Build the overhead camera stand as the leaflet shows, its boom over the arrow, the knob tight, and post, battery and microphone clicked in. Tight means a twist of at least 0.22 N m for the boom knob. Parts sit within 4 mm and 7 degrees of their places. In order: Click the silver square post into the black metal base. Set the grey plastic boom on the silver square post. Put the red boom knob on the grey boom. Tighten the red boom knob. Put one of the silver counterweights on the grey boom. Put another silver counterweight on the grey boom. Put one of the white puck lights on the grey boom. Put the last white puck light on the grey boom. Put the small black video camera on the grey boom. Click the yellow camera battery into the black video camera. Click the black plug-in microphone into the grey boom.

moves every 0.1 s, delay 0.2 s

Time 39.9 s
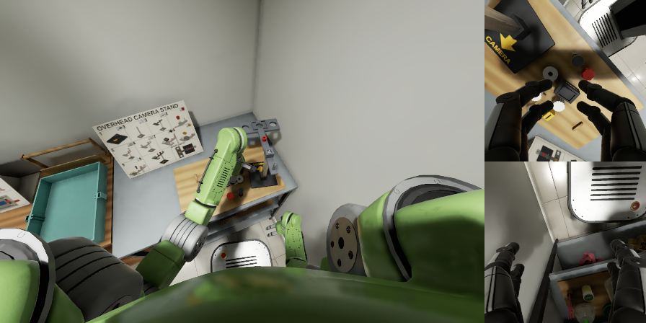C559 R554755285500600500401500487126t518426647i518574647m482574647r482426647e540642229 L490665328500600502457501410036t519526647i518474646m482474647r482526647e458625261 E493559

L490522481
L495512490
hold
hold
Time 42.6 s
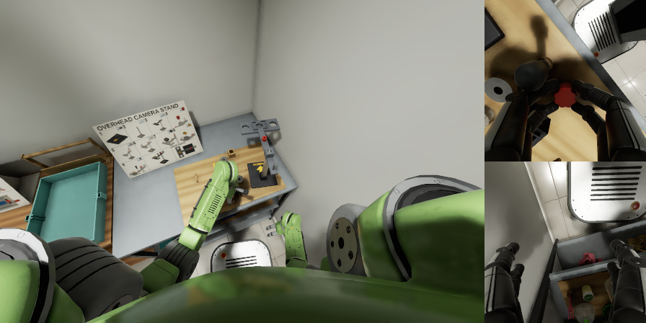C559 R554755285500600500401500487126t518426647i518574647m482574647r482426647e540642229 L484692317500600500461500408015t519516646i518485646m482484646r482517646e451637247 E493559

Lm500513495
hold
hold
L500488501
L500475504
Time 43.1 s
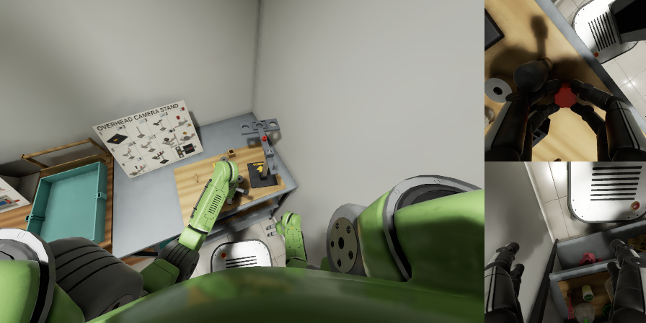C559 R554755285500600500401500487126t518426647i518574647m482574647r482426647e540642229 L484692316500600500461500408011t519514646i518486645m482485645r482515646e451637247 E493559

L502464511
L505459517
L507455522500496500500
L509455523500493500500
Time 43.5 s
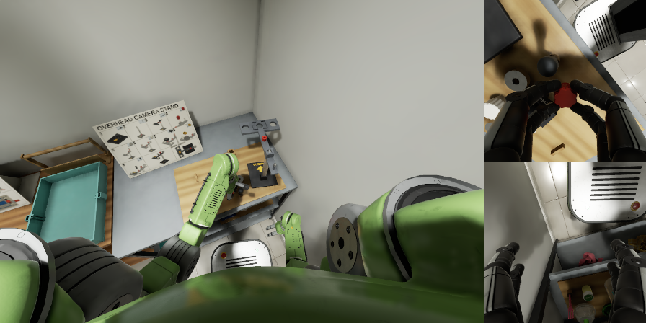C559 R554755285500600500401500487126t518426647i518574647m482574647r482426647e540642229 L484681320500600500461501408011t519514646i518486645m482485645r482515646e453635250 E493559

Re500501500 L511455523500490500500e513469528
Re500502500 L513455522500487500500e513461527
Re500502500 L514455521500485500500e513458525
Re499501499 L516455520500485500500e513458524
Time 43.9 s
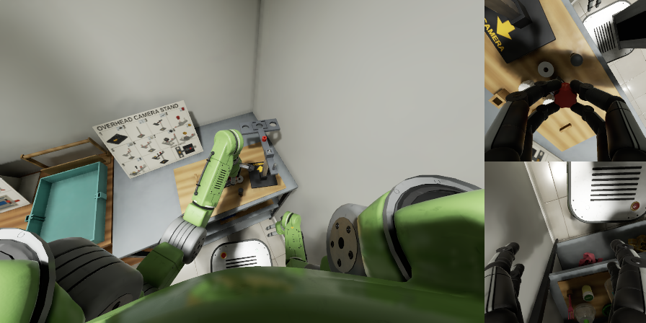C559 R554755285500600500401500487126t518426647i518574647m482574647r482426647e540642228 L489662330500600500472500404011t519514646i518486645m482485645r482515646e458625261 E493559

Re500501499 L519456518500486500500e514457523
Re501501499 L521456516500486500500e515459522
L524457514500486500500e517465522
Re500499502 L527459512501486500500e519468521
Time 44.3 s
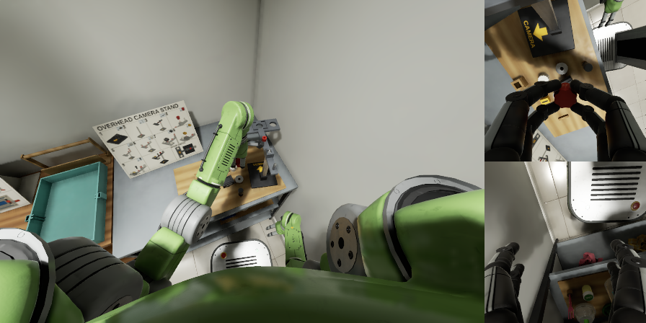C559 R554755285500600500401500487126t518426647i518574647m482574647r482426647e540643228 L496644338500600500493500400011t519514646i518486645m482485645r482515646e463607271 E493559

Re500501501 L532462509501486500500e520468518
Re500502499 L536466505500486499500e522469516
L539473501501487499500
L540483499501490499500
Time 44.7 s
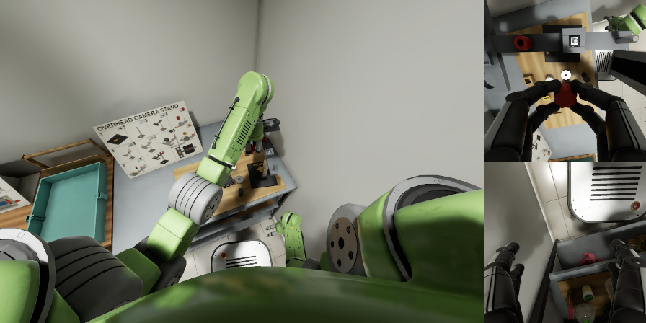C559 R554756285500600500401500487126t518426647i518574647m482574647r482426647e540643228 L509627343499600500514500401011t519514646i518486645m482485645r482515646e471593280 E493559

L534495497500494499500
L524502497500497499500
L512504498i500511496r500485494
hold
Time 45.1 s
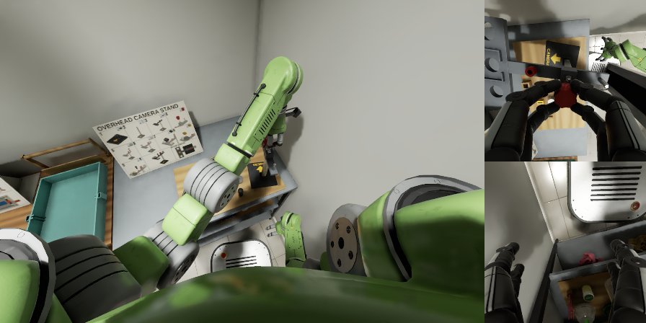C559 R554756285500600500401500487126t518426647i518574647m482574647r482426647e539643228 L524622343500600499527499404011t519514646i518486645m482485645r482515646e481586285 E493559

hold
L498500498501500500500
hold
hold
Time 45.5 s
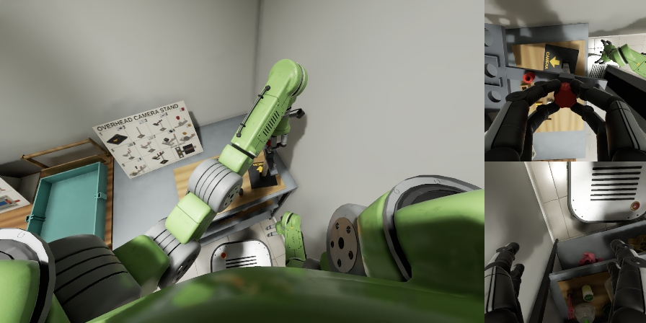C559 R554755285500600500401500487126t518426647i518574647m482574647r482426647e540643228 L526622343500600500527500404011t519514646i518486645m482485645r482515646e483587285 E493559

hold
hold
hold
L498499498
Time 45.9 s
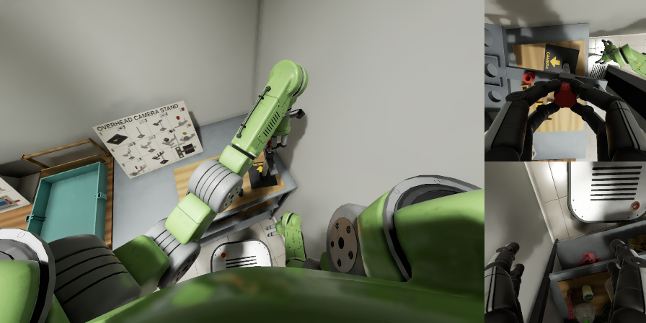C559 R554756285500600500401500487126t518426647i518574647m482574647r482426647e540643228 L526623343500600500528500404011t519514646i518486645m482485645r482515646e483587285 E493559

L498499498
hold
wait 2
L498501498
L497503497500500499500
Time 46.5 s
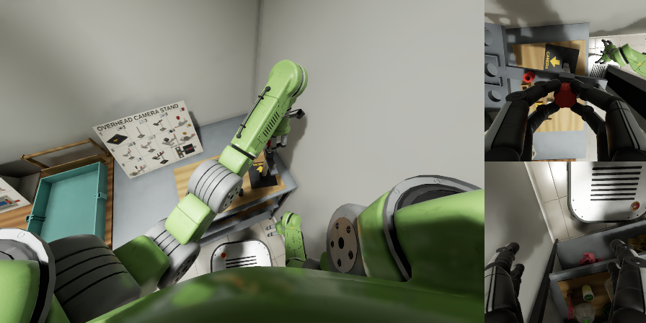C559 R554755285500600500401500487126t518426647i518574647m482574647r482426647e540643228 L526622343500600500528500404011t519514646i518486645m482485645r482515646e483587285 E493559

L498504497
L499504498
L499503499
L499502500
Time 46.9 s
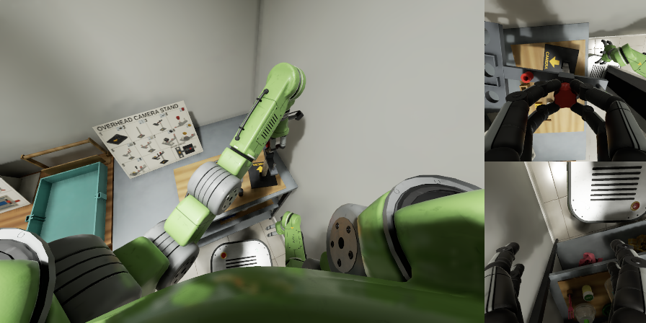C559 R554755285500600500401500487126t518426647i518574647m482574647r482426647e540643228 L526624343501600500528500404011t519514646i518486645m482485645r482515646e482589285 E493559

L498501499
L498501498
L499501497
L500501497
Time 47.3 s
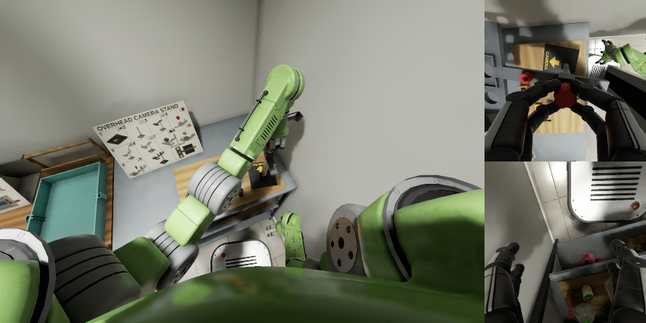C559 R554756285500600500401500487126t518426647i518574647m482574647r482426647e540643228 L526625343501600500528500404011t519514645i518486645m482485645r482515646e482590285 E493559

L500501499
hold
L499500500
L499500499
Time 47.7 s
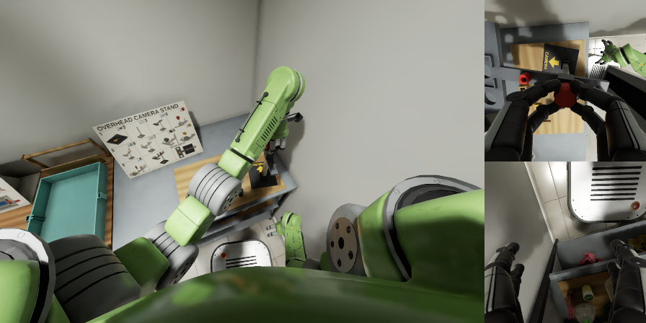C559 R554755285500600500401500487126t518426647i518574647m482574647r482426647e540643228 L526626343501600500528500404011t519514645i518486645m482485645r482515646e482591285 E493559

L498501498
L498502498
L499503499
L499502499
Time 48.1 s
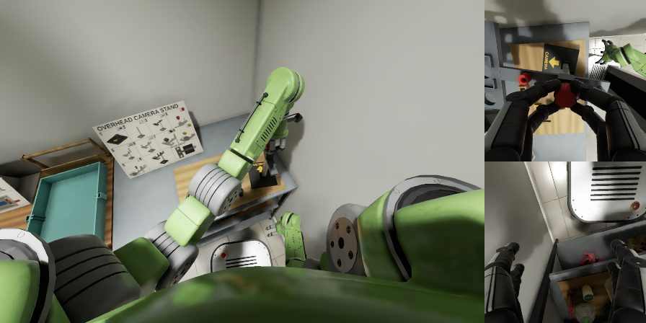C559 R554755285500600500401500487126t518426647i518574647m482574647r482426647e540643228 L526627343501600500528500404011t519514645i518486645m482485645r482515646e482591285 E493559

L499501499
hold
hold
L499501499500507500500
L499501499500515500500
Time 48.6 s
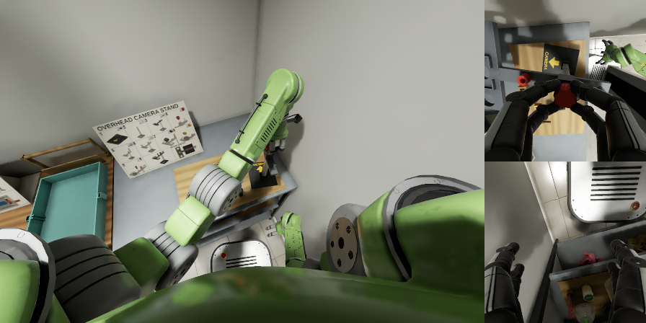C559 R554756285500600500401500487126t518426647i518574647m482574647r482426647e540643228 L526627343501600500527500404011t519514645i518486645m482485645r482515646e482592285 E493559

L499501499500525500500t499493497m501513494r501485493
L499501499500534500500
L498500499500544500500
L498500499501551500500
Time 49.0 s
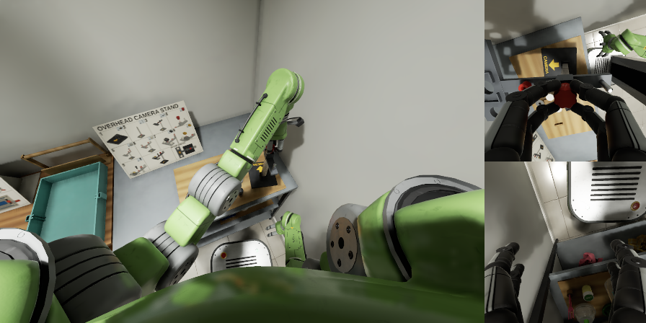C559 R554755285500600500401500487126t518426647i518574647m482574647r482426647e540643228 L526627343501600500501500400011t519513645i518486645m482485645r482515645e482591285 E493559

Re499500500 L499500499501554500500e497488496
L499500499501554500500
L499500499500553500500
L499500499500554500500e500496500
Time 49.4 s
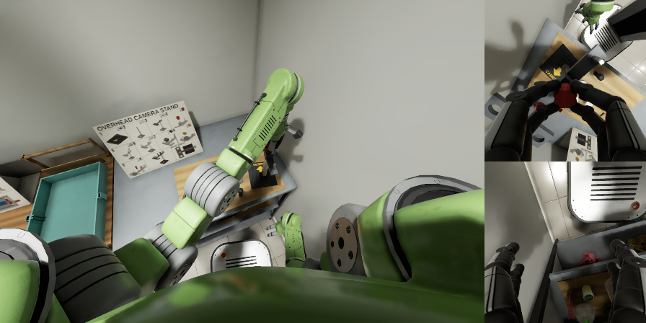C559 R554756285500600500401500487126t518426647i518574647m482574647r482426647e540643228 L526627343501600500441501419011t518514645i518486645m482485645r482515645e481587283 E493559

L499500500501554500500e500500500
L499500499501554500500e500501500
L499500499501554500500e501501500
L499500500501554500500e501501501
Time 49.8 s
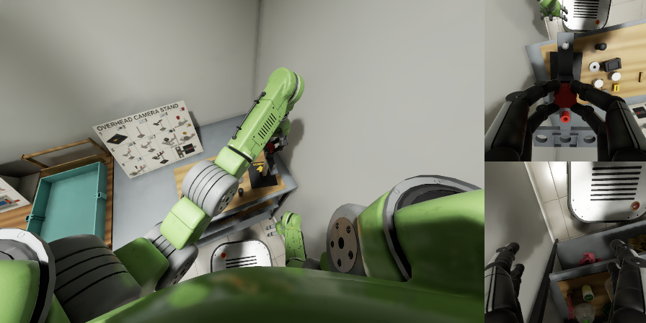C559 R554755285500600500401500487126t518426647i518574647m482574647r482426647e540643228 L526627343501600500400501495011t518513645i518486645m482485645r482515645e481584283 E493559

L499500500501553500500e501500500
L499500499501554500500e501499500
L500500499501554500500e501500500
L500500499501554500500e501501501
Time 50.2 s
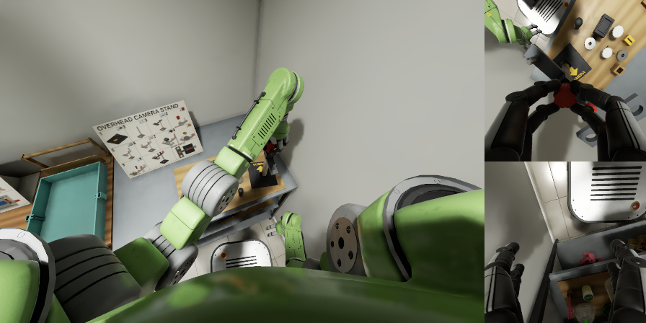C559 R554755285500600500401500487126t518426647i518574647m482574647r482426647e540643228 L526627343501600500427501568011t518513645i518486645m482485645r482515645e481584283 E493559

L499500499501554500500e501501500
L500500499501554500500e501501501
L500500499501554500500e501502501
L500500499501554500500e500502500
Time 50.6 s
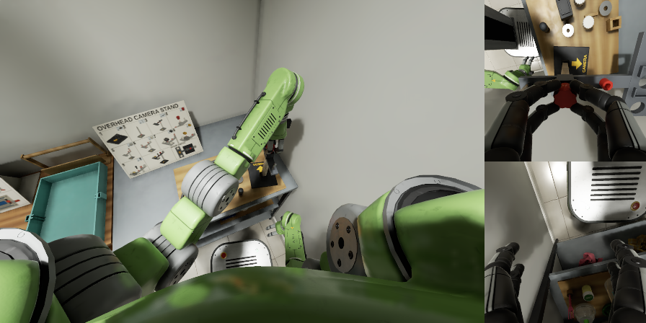C559 R554755285500600500401500487126t518426647i518574647m482574647r482426647e540643228 L526627343501600500497500600011t518513645i518486645m482485645r482515645e481584283 E493559

L499500499500554500500e500501500
L499500499500554500500e500500500
L500500499501554500500e500501499
L499500498501554500500e500502499
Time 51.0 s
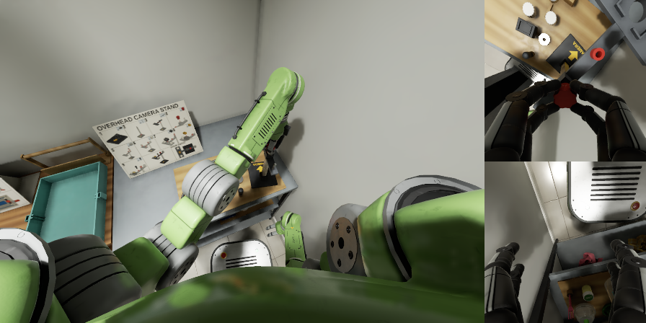C559 R554755285500600500401500487126t518426647i518574647m482574647r482426647e540643228 L526627343500600500570500572011t518513645i518486645m482485645r482515645e481584283 E493559

L499500498500554500500e500502500
L499500499500554499500
Re500499500 L499500499500554499500e499500499
L499500498501552500500
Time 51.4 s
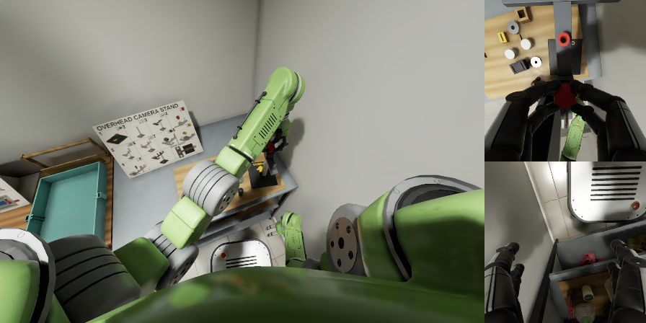C559 R554755285500600500401500487126t518426647i518574647m482574647r482426647e540643228 L526627343500600500599500511011t518513645i518486645m482485645r482515645e481584283 E493559

Re500499500 L499500498501543500500e500502500
L499500499500531500500
L499500499500517500500
hold
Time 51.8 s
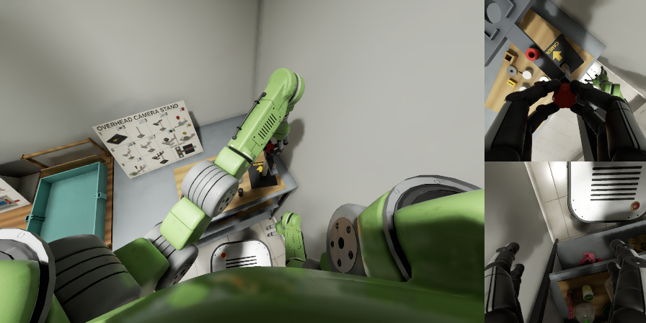C559 R554755285500600500401500487126t518426647i518574647m482574647r482426647e540643228 L526627343501600500578500437011t518513645i518486645m482485645r482515645e481584283 E493559

hold
Lt500495498i501509497m501510497r501489496
L499500499500497500500t500498499i500503499m500504499r500496499
L499500499500492500500t500501500i500499500m500499500r500501500
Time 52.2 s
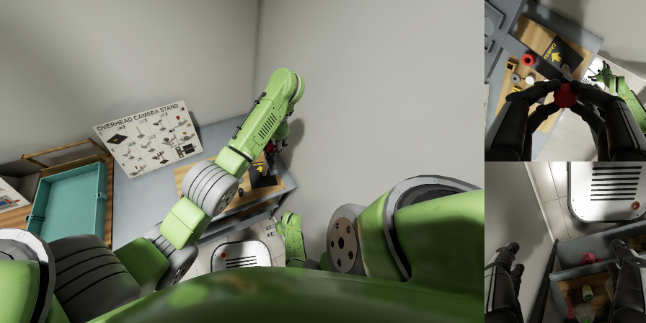C559 R554755285500600500401500487126t518426647i518574647m482574647r482426647e540643228 L526627343501600500571500430011t518513645i518486645m482485645r482515645e481584283 E493559

L499500498500486500500t500501500m500499500r500501500
L499500499500475499500t500502500i500498500m500498500r500502500
L499500499500465499500t500502500i500497500m500498500r500502500
L499500499499457500500t500504500i500495500m500496500r500504500
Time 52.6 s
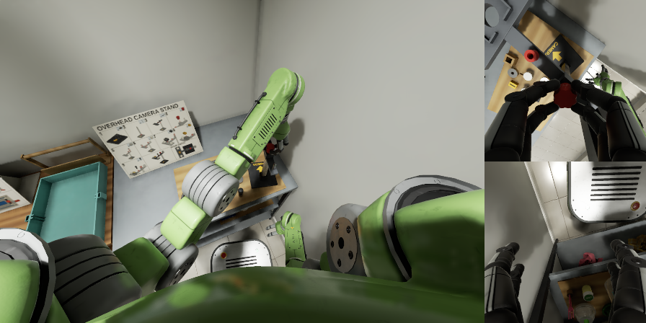C559 R554755285500600500401500487126t518426647i518574647m482574647r482426647e540643228 L526627343500600500581500442014t519515646i518485646m482483645r482516645e481584283 E493559

L499499498499451500500r500504500
L499499498500448500500t500503500i500496500m500498500e500503500
L499499498500447500500t500503501r500502501e500500499
L499499499500448500500i500498501m500499501e500499500
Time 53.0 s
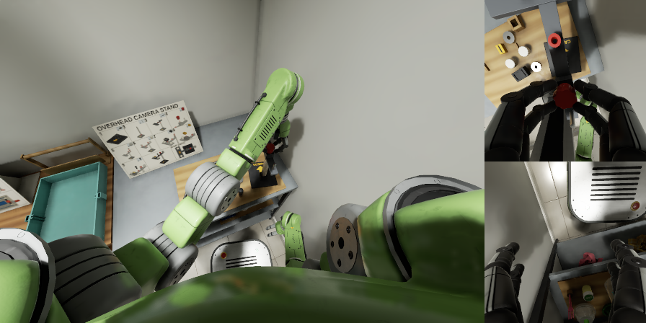C559 R554755285500600500401500487126t518426647i518574647m482574647r482426647e540643228 L526627343501600500600499504023t519519646i518480646m482479645r482520645e481588284 E493559

L499499499500448500500t500502501m500498501r500501501e500500501
L499499499500448500500i500499501e500500500
L499499499500448500500t500501500i500499500r500501500e500499500
L499499499500448500500e500499500
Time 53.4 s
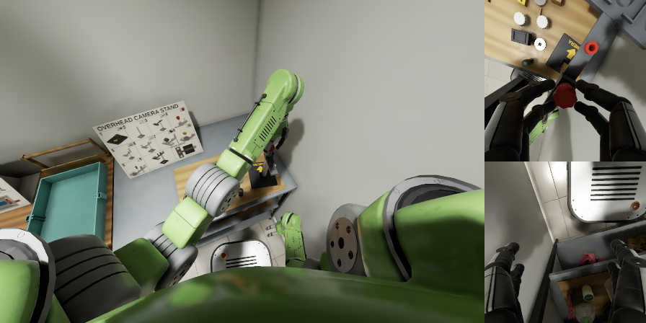C559 R554756285500600500401500487126t518426647i518574647m482574647r482426647e540643228 L526628343501600500569499572028t519522647i518478646m482478646r482522646e481588284 E493559

L499499498499448500500e500500501
L499500498499447499500e500500501
L499499499500447500500e500500500
L499499499500448500500e500500500
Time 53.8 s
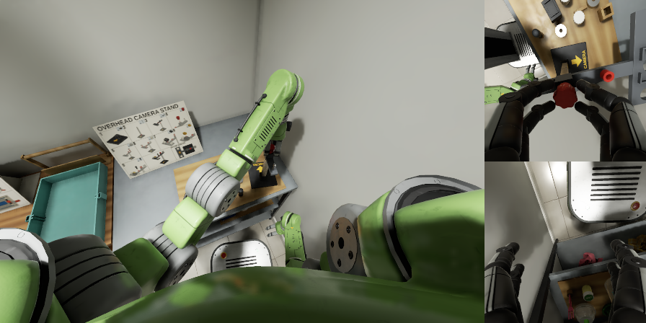C559 R554756285500600500401500487126t518426647i518574647m482574647r482426647e540643228 L526628342501600500499500600030t519523647i518477646m482478646r482523646e481588284 E493559

L499499499500448500500e500500500
L499500499500447500500e500500500
L499500499499448500500e500500500
L499499498499448499500e500500500
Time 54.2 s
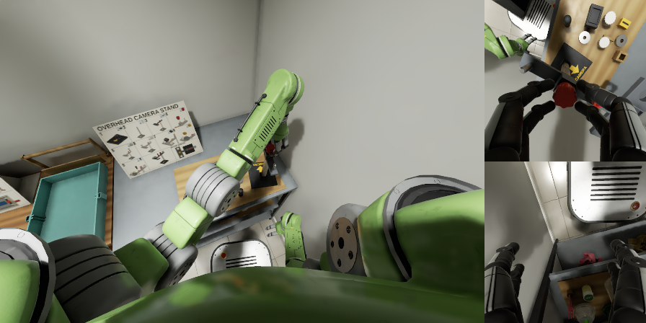C559 R554756285500600500401500487126t518426647i518574647m482574647r482426647e540643228 L526628343501600500430500571030t519523647i518477646m482477646r482523646e481588284 E493559

L499499499500448499500e500500500
L499499499500447500500e500500500
L499499498499447500500e501500501
L499499498500448500500e500500500
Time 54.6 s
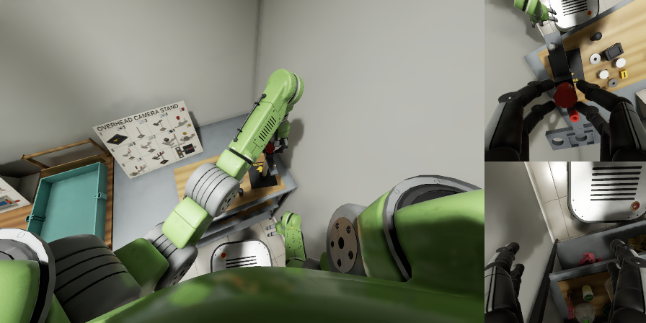C559 R554756285500600500401500487126t518426647i518574647m482574647r482426647e540643228 L526628343501600500400501502030t519523647i518477646m482477646r482523646e481588283 E493559

L499500499500448500500e500500500
L499500499500447500500e500500500
L499499499500448500500e500500500
L499499499500448499500e500500500
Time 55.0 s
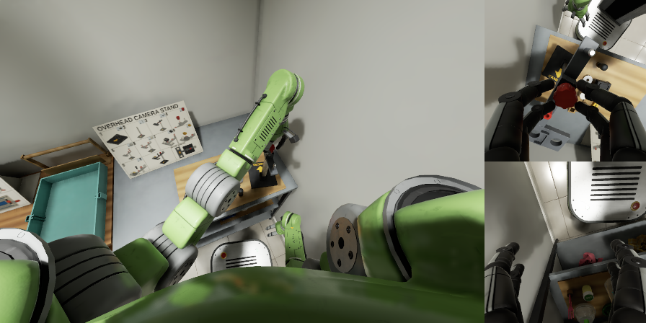C559 R554756285500600500401500487126t518426647i518574647m482574647r482426647e540643228 L526628343500600500427500431030t519523647i518477646m482477646r482523646e481588284 E493559

L499499499500449499500
L499499498500458500500
L499499498500469500500
L499500499500483500500
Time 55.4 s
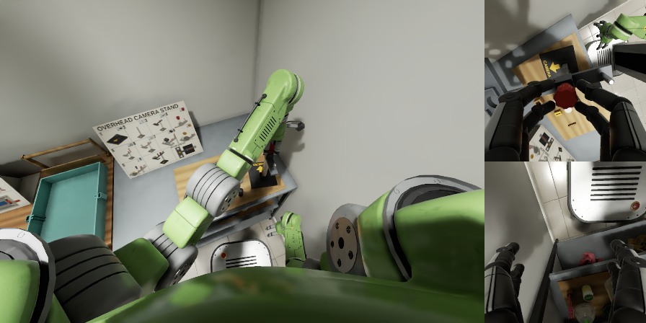C559 R554756285500600500401500487126t518426647i518574647m482574647r482426647e540643228 L526628343501600500494500400030t519523647i518477646m482477646r482523646e481589284 E493559

hold
hold
hold
L499499498t500495500i500505500m500505500r500495500
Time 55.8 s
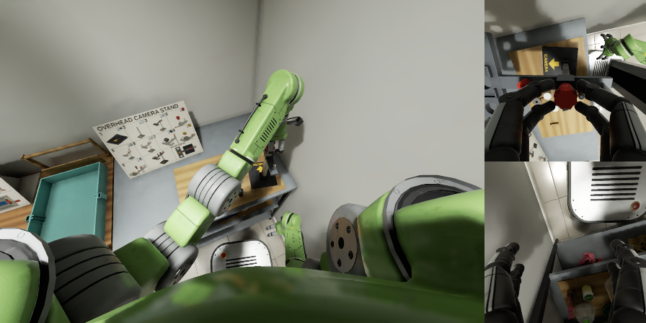C559 R554756285500600500401500487126t518426647i518574647m482574647r482426647e540643228 L526628343500600500515500401030t519523647i518477646m482477646r482523646e482591284 E493559

Lt500489500i500511500m500511500r500489500
L499499498500501500500t500488500i500512500m500512500r500489500
L499499499500502500500t500498499i500503499m500503499r500497499
L499499499500503500500t500496497i500507496m500508496r500493496
L499500499500504500500t500492495i500513493m500514493r500486493
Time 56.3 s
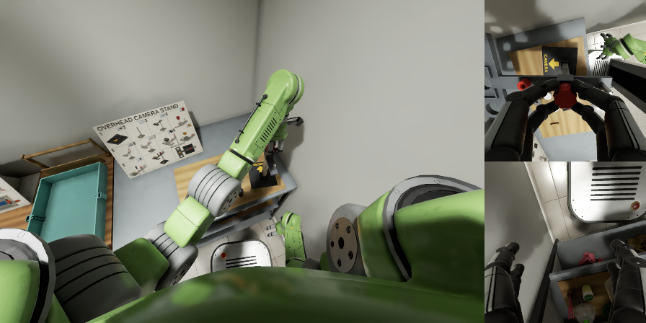C559 R554756285500600500401500487126t518426647i518574647m482574647r482426647e540643228 L526628343500600500514500401014t519514647i518484647m482484648r482516647e482591284 E493559

L499499499500509499500t500490496i500514494m500515494r500485494
L499498499500515499500
L499498498501525500500m500513495
Re500500499 L499498498501534500500t499492497e498489497
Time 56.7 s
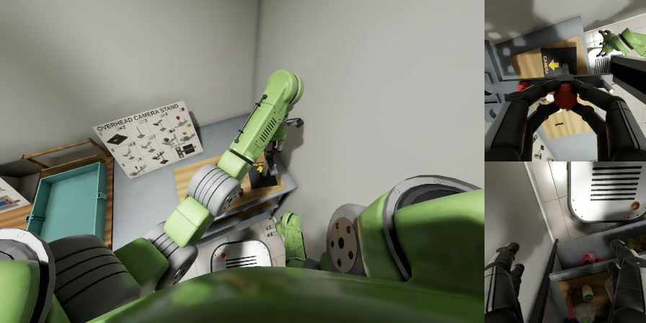C559 R554756285500600500401500487126t518426647i518574647m482574647r482426647e540643228 L526628343501600500503500400012t519514645i518486645m482486645r482516646e482591284 E493559

L499498499500543500500
L499498499500549500500
L499498499501552500500
L499498499501553500500e499497499
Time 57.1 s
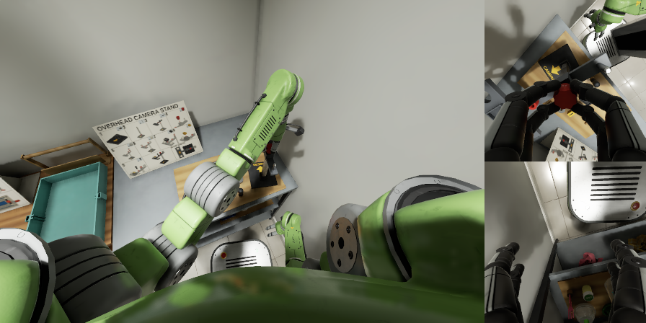C559 R554755285500600500401500487126t518426647i518574647m482574647r482426647e540643228 L526628343501600500451500413011t519513645i518486645m482486645r482515645e481587283 E493559

L499498499501553500500e500500501
L499498499500553500500e500500501
L499498499500552500500e500499501
L499498499501552500500e500500501
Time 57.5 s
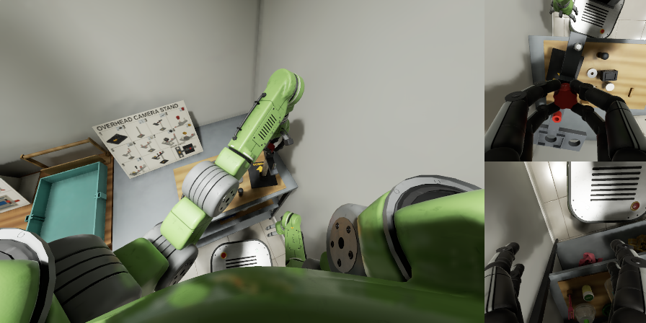C559 R554755285500600500401500487126t518426647i518574647m482574647r482426647e540643228 L526628343501600500404501472011t519513645i518486645m482486646r482515646e481585283 E493559

L499498499501553500500e500499500
L499498499501553500500e500498501
L499498499500553500500e500499501
L499498499500553500500e500500501
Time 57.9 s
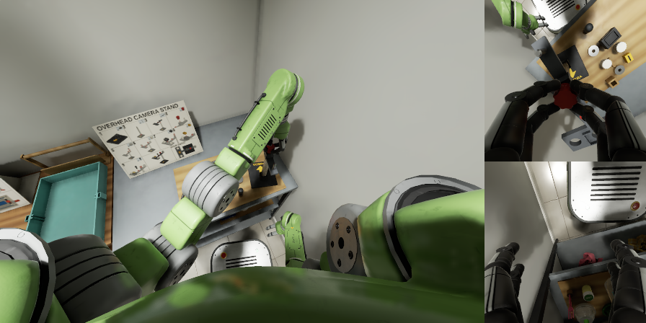C559 R554755285500600500401500487126t518426647i518574647m482574647r482426647e540643228 L526628343501600500412500547011t519513645i518486645m482486646r482515646e481585283 E493559

L499498499501553500500e500500500
L499498499501553500500e500499500
L499498499501553500500e500500500
L499498499500553500500e500500501
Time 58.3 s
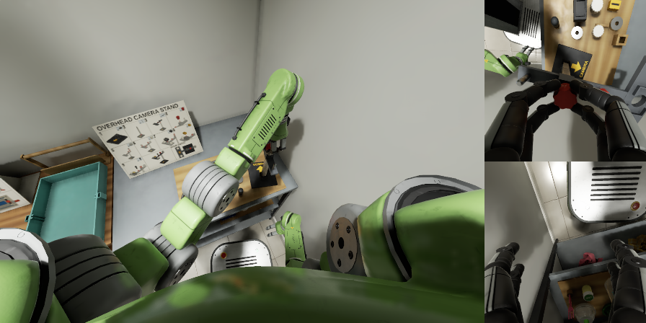C559 R554755285500600500401500487126t518426647i518574647m482574647r482426647e540643228 L526628343501600500470500595011t519513645i518486645m482486646r482515646e481585283 E493559

L499498499500553500500e500499501
L499498499501553500500e500499500
L499498499501553499500e500499499
L499498499501553500500e500499500
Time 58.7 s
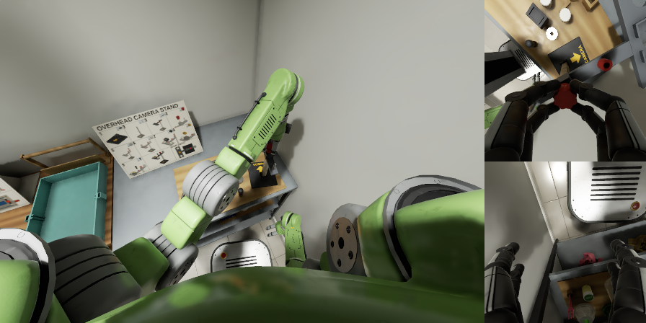C559 R554755285500600500401500487126t518426647i518574647m482574647r482426647e540643228 L526628343500600500546500589011t519513645i518486645m482486646r482515646e481585283 E493559

L499498499501552500500e500499500
L499498499500553500500e500499500
L499498499500553500500e500499501
L499498499501553500500e500500500
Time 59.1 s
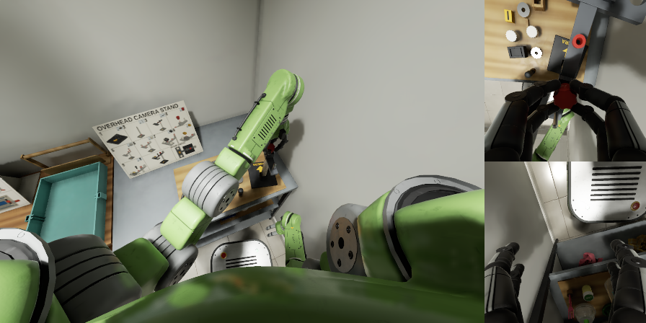C559 R554755285500600500401500487126t518426647i518574647m482574647r482426647e540643228 L526628343501600500595499532011t519513645i518486645m482486646r482515646e481585283 E493559

L499498498501553500500e500500500
L499498498500551500500
Re500499500 L499498499500542500500e500499501
L499498499500531499500
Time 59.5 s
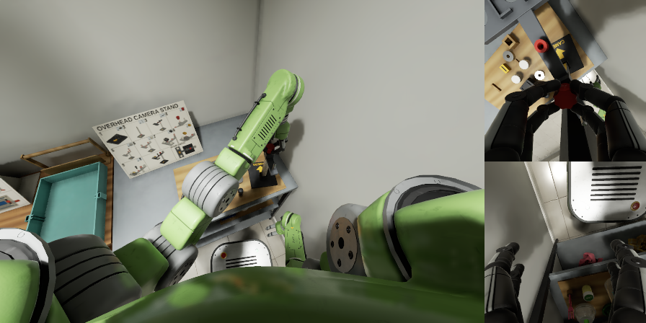C559 R554755285500600500401500487126t518426647i518574647m482574647r482426647e540643228 L526628343500600500590500456011t519513645i518486645m482486646r482515646e481585283 E493559

L499498498500517499500i501511496m501514494r501486494
hold
hold
L499498499
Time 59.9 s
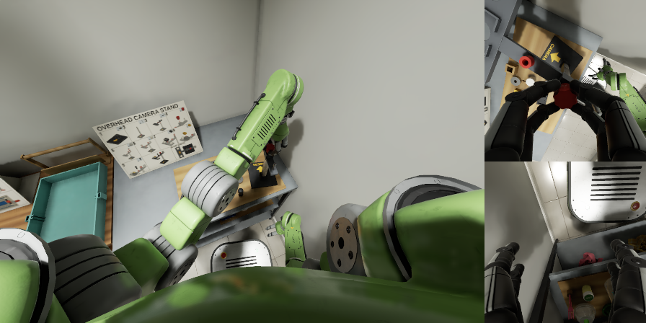C559 R554755285500600500401500487126t518426647i518574647m482574647r482426647e540643228 L526628342501600500567499425011t519513645i518486645m482486646r482515646e480585283 E493559

hold
Lt500496498i500506498m500507497r500493497
Lt500499500i500500501m500501500r500499500
L499498499500496500500t500501500i500499500m500499500r500501500
L499499499500489500500t500502500i500498500m500498500r500501500
L499499498500480500500t500502499i500498499r500502499
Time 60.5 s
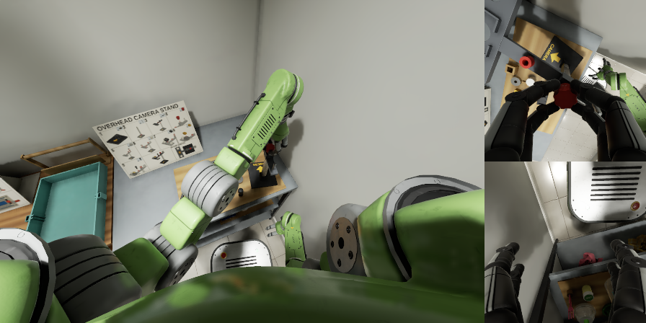C559 R554755285500600500401500487126t518426647i518574647m482574647r482426647e540643228 L526628343501600500567499426013t519514646i518485646m482485646r482516646e481584283 E493559

L499499498500471500500t500502500i500497500m500498500r500503500
L499499499500461500500t499506500i500494500m500494500r500506500
L499500499500453500500i500493501m500494500
L499500499500449500500i500496501r500503501e501505501
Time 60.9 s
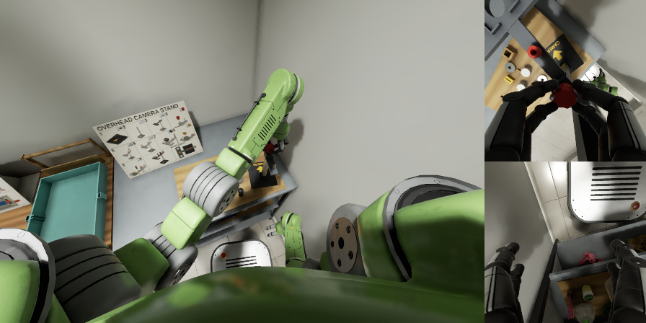C559 R554755285500600500401500487126t518426647i518574647m482574647r482426647e540643228 L526628343501600500588499453019t519517646i518482646m482482646r482519646e481586283 E493559

L499500498499448500500t500502501e500500500
L499499498499447500500e500499500
L499499499500446500500e500500500
L499499499500447500500
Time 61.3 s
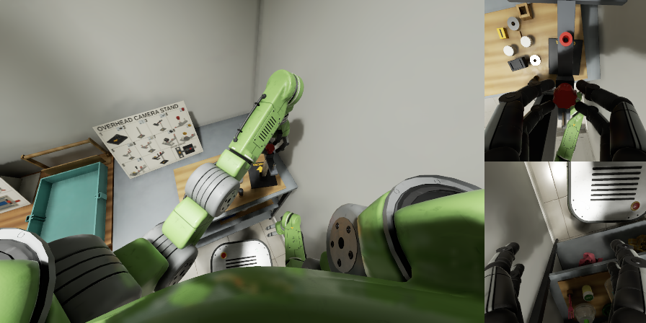C559 R554756285500600500401500487126t518426647i518574647m482574647r482426647e540643228 L526628343501600500597499526030t518523646i518477647m482477646r482523647e481588283 E493559

L499500498500447500500m500501500e500501501
L499500499500447500500e500498500
L499499499500447500500e500498500
L499500498499447500500e500500501
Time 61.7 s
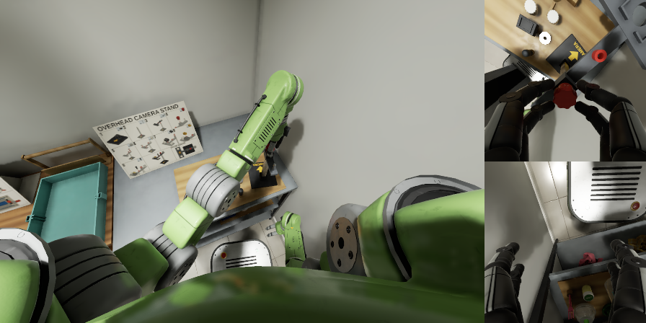C559 R554756285500600500401500487126t518426647i518574647m482574647r482426647e540644228 L526629343501600500550499587030t519523647i518477647m482477646r482523647e481590284 E493559

L499499498499447499500e500501502
L499499499500447500500e500501501
L499499499500447500500e500500501
L499499499500447500500e500498500
